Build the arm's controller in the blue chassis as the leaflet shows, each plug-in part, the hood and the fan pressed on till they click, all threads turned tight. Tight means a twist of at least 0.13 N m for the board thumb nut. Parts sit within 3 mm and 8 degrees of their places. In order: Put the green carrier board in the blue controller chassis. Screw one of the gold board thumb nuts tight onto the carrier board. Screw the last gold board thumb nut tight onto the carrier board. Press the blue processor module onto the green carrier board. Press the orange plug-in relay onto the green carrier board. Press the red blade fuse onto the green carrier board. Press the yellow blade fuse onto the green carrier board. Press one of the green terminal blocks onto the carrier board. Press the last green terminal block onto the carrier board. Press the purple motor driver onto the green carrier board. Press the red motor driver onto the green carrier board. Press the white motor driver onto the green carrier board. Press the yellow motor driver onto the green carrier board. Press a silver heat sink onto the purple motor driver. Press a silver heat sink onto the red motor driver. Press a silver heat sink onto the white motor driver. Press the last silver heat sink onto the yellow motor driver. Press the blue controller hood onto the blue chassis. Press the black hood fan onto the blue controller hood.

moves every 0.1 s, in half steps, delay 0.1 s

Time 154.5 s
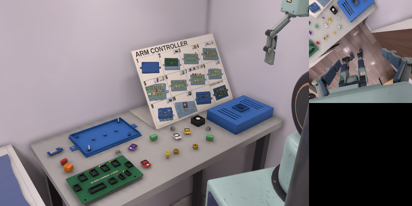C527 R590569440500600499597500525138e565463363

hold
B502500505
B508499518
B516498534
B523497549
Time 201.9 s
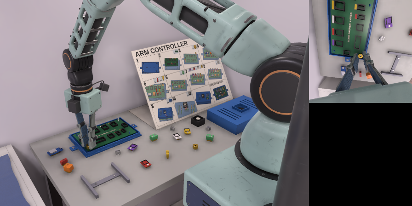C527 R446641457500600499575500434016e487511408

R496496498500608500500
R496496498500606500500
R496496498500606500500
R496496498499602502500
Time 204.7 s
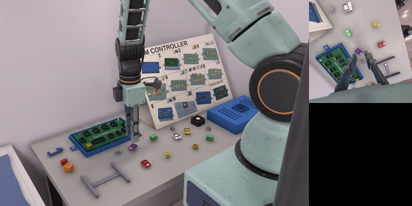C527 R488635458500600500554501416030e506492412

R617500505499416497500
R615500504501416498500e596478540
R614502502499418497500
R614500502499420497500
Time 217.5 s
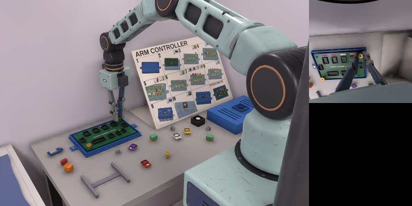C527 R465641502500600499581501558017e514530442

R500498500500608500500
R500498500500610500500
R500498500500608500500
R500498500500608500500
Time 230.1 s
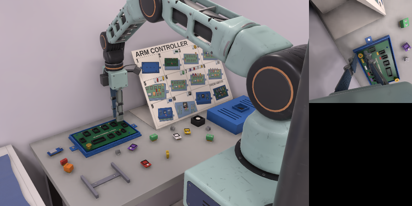C527 R465641501500600499563499422026e507528437

R500500500500394500500
R500502500500394500500
R500500500500396500500e526504516
R502500501500394500500
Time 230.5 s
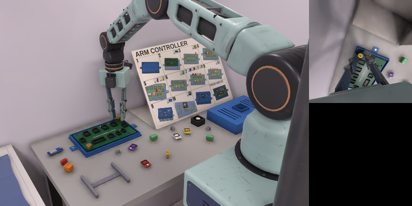C527 R465641501500600499600500492026e511529440

R502500501499396502500
R499502497499394502500
R500500500500396500500
R500500500500396500500
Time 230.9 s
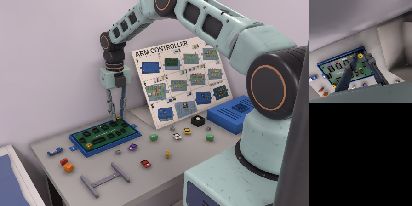C527 R465641501499600499575501566027e515530443

R500500500500394500500
R500500500500396500500
R500500500500392500500
R500502500500402500500
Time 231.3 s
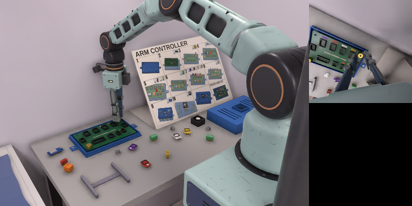C527 R465641502500600499505501600026e518532444

R502502501500438500500
R500500500
hold
R498498499500500500473
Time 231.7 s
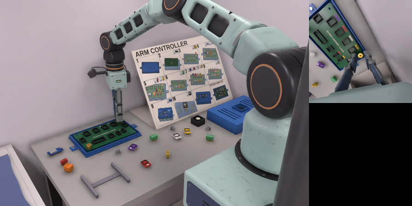C527 R465641502500600499468501595027e519532445

R500500500
hold
hold
hold
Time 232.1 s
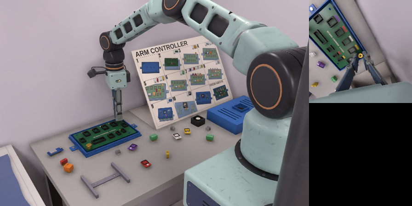C527 R465641502500600499468501595017e519532445

hold
R501500498500508500500
R501500498500546500500
R500500500500588500500
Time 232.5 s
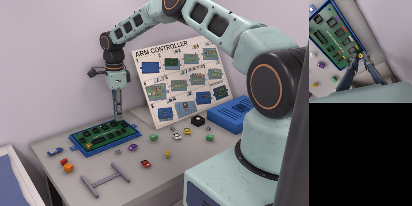C527 R465641502500600499475501597016e519532445

R500500500500606500500
R500500500500608500500
R500500500500608500500
R500500500500608500500e487496494
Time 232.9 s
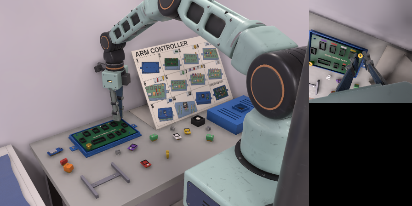C527 R465641502500600499550501586016e515530442

R500500500498610499500
R500500500498610499500
R500500500500610500500
R500498500500608500500
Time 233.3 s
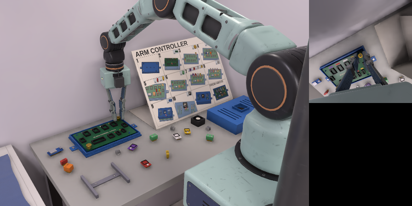C527 R465641501500600499598501521016e512529440

R500498500501608498500
R500498500501610498500
R500498500500612500500
R500498500498610499500
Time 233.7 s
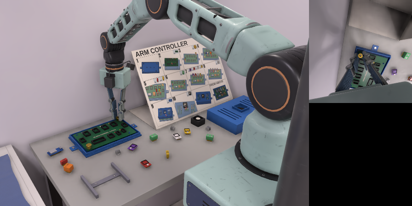C527 R465641501499600499581500442016e507528438

R500498500498608499500
R500498500501600498500
R500498500501564498500
hold
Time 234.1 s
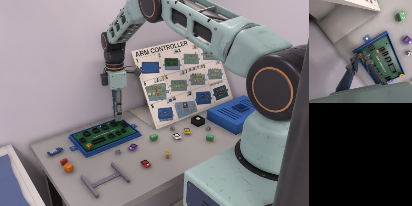C527 R465641502500600499519499402016e504529435

R501498498500504500500
hold
hold
R501498498500498500510
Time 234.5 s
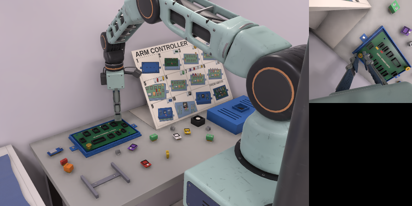C527 R465641502500600499514499401016e504529435

hold
hold
hold
hold
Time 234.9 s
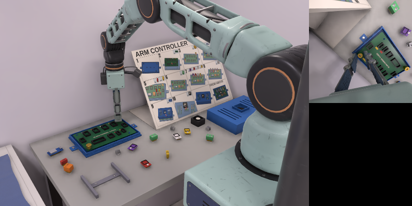C527 R465641501500600499515499401026e504528435

R500500500500488500500
R500500500500472500500
R499500502500440500500
R499500502500410500500
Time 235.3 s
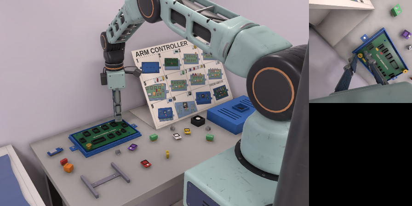C527 R465641501500600499531499405026e505529436

R502500501500398500500
R502500501500394500500e524500515
R500500500500396500500
R500502500500394500500
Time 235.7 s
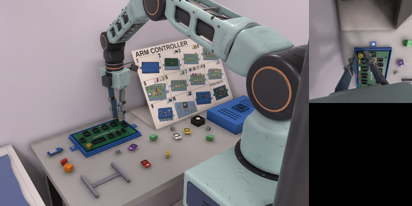C527 R465641502500600499588500453026e509529439

R501502498500394500500
R500500500500394500500
R500500500500394500500
R500500500500394500500
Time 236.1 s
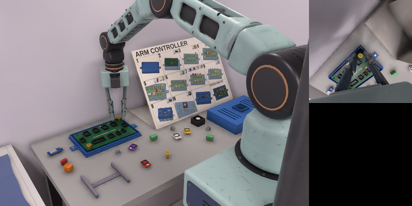C527 R465641502500600499595500531026e513529441

R503500499500394500500
R502500501500394500500
R500502500500396500500
R500500500500394500500
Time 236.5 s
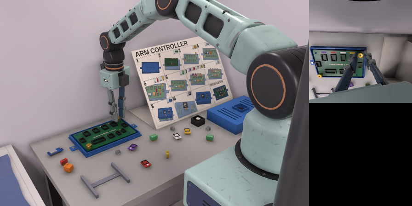C527 R465641502500600499543501590026e516530443

R500500500500396500500e523512513
R500500500500402500500
R500500500500438500500
hold
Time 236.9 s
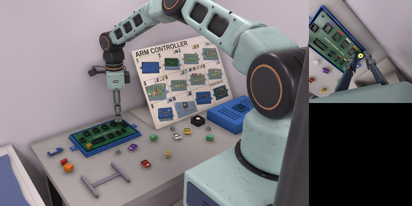C527 R465641502500600499472501596026e520532445

hold
R502502501500502500473
hold
R500500500
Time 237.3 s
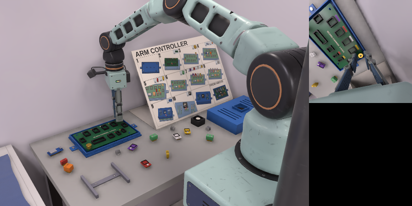C527 R465641502500600499468501595020e520532445

hold
hold
hold
R500500500500506500500
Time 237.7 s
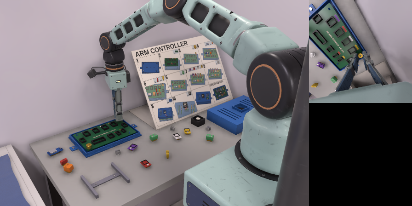C527 R465641502500600499468501595017e520532445

R500500500500546500500
R500498500500588500500
R498498499500604500500
R498498499500608500500
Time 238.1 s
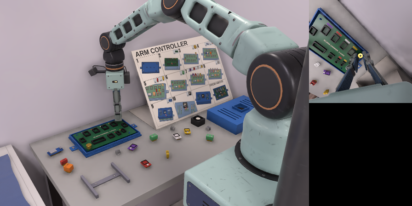C527 R465641502500600499512501599016e517531444

R500498500500610500500
R500498500499610502500
R500498500499608502500
R500498500500610500500
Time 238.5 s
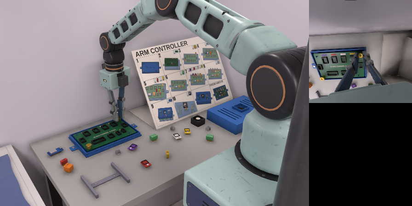C527 R465641501500600499581501559016e513529441

R499498502498612499500
R499498502498610499500
R500498500500610500500
R500498500503608499500
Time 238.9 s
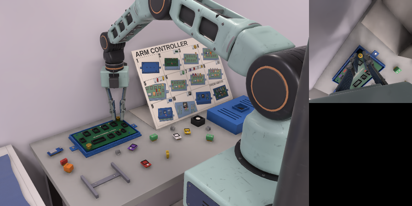C527 R465641501500600498598500480016e509529439

R500498500501610498500
R500498500500608500500
R500498500500608500500e486498492
R500498500499602497510
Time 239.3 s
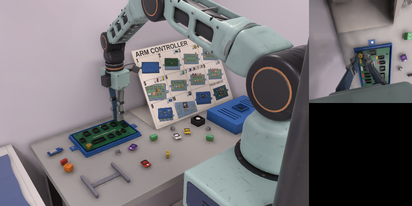C527 R465641502499600499551499414016e505529436

R500498500499562497509
R501498498500522500500
hold
R500500500500498500500
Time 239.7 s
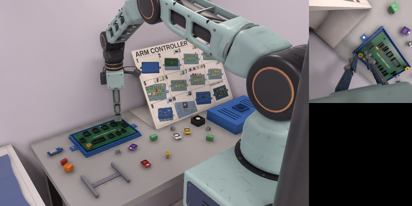C527 R465641501500600499515499401026e504529436

R499500502500488500500
R500502500500472500500
R500500500500440500500
R500500500500410500500
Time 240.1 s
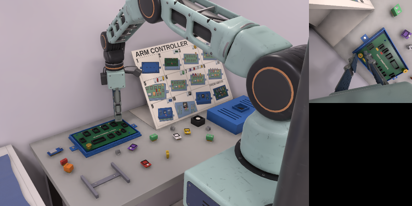C527 R465641501500600499530499405026e505529436

R502500501500396500500
R502500501500392500500
R500500500500392500500
R500502500500394500500
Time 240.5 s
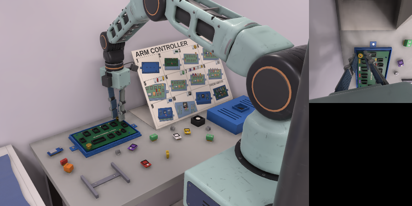C527 R465641502500600499589499454026e509529439

R501502498500396500500
R500500500500394500500
R500498500499394502500e525502513
R502500501499394502500
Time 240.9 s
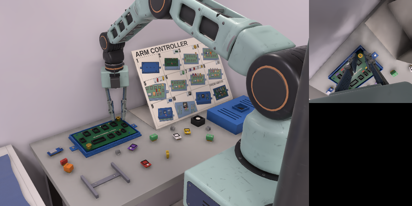C527 R465641502500600499595500531026e513529441

R502502501500394500500
R498502499500394500500
R500500500500394500500
R502500501500392500500
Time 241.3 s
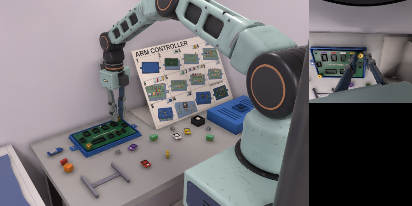C527 R465641502500600499544501590026e516531443

R500500500500394500500
R500500500500400500500
R501500498500440500500
R501500498500478500500
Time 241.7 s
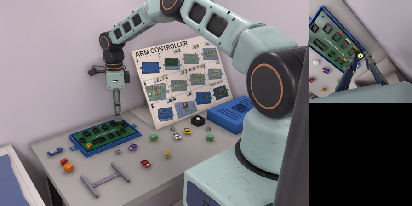C527 R465641502500600499472501596026e519532445

hold
R499500502500500500474
hold
hold
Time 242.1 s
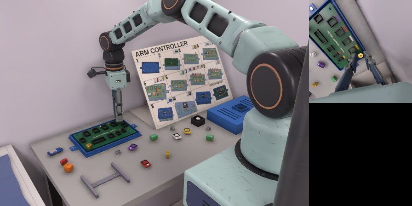C527 R465641502500600499468501595020e519532445

hold
hold
hold
R501500498500508500500
